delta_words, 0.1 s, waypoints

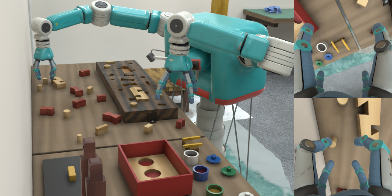R -429 527 1619, 1 100 0, 87 0 -49, 58, tips 0 -36 123, 36 0 123, 0 36 123, -36 0 123. L 105 416 1141, 0 100 0, -53 0 85, 126, tips 0 73 123, 73 0 123, 0 -73 123, -73 0 123. Base. Camera 599, 1 36 93, 100 -3 0

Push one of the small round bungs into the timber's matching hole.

R left 1 down 3 tipaway 0t500500500i500500500m500500500r499500501 L right 0 tipaway 0 B501500500
